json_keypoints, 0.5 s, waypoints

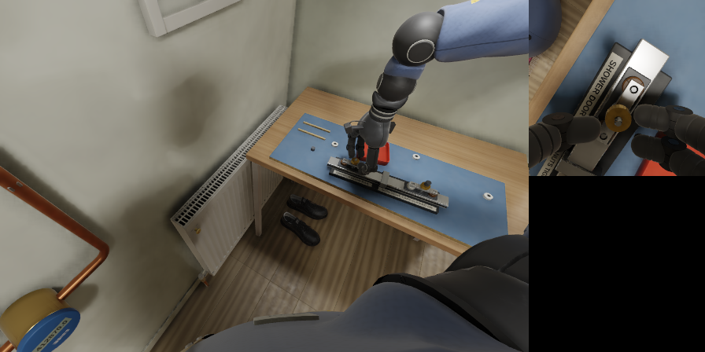R 526 -430 72, 0 0 -100, 97 -25 0, 28, tips 0 -26 158, 15 24 160, -15 25 160. Base. Camera 140 -15 607, 60 -17 -78, -26 -96 1
{"arm": {"points": [526.0, -430.5, 191.7, 503.0, -424.5, 71.7, 549.2, -436.4, 71.7], "thumb": [0.0, -25.8, 158.5], "index": [15.2, 24.4, 160.0], "middle": [-15.2, 24.5, 160.0]}, "base": [0.0, 0.0, 0.000]}

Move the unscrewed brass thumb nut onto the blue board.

{"arm": {"points": [525.7, -430.2, 191.4, 508.4, -425.5, 71.4, 543.5, -434.6, 71.5], "thumb": [0.0, -20.8, 158.5], "index": [15.2, 17.4, 160.0], "middle": [-15.2, 17.6, 160.0]}}
